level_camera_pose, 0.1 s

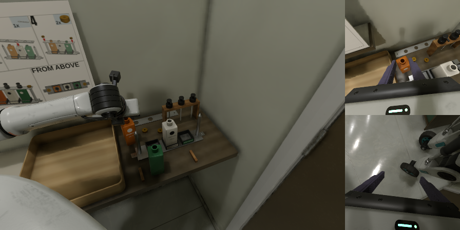R 160 884 -428, -29 94 20, 11 -18 98, 128. L -182 410 475, -12 75 64, 98 0 18, 46. Base. Head 32 40. Camera 1368, 0 64 77, 100 0 0
R540721143471594520511482598128 L454602369488575564598500518046 B500500500 E500500

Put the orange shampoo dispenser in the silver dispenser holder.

L454606372488575564598500518050
